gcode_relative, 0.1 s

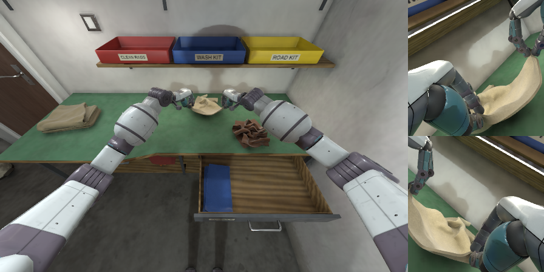R 903 -131 942, 37 16 -91, 84 36 41, 0, tips 20 48 152, 25 68 154, 5 69 154. L 906 87 941, 34 -22 -92, -77 50 -40, 0, tips 21 -50 152, 30 -69 156, 5 -65 152. Base. Head 0 49. Camera 182 0 1464, 66 0 -75, 0 -100 0

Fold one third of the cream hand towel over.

T1 G91 G1 X-8.2 Y1.2 Z11.5 A0.6 B-1.6 C-0.3 S0.0
T2 G91 G1 X-8.4 Y2.2 Z11.3 A-0.8 B-1.2 C0.9 S0.0
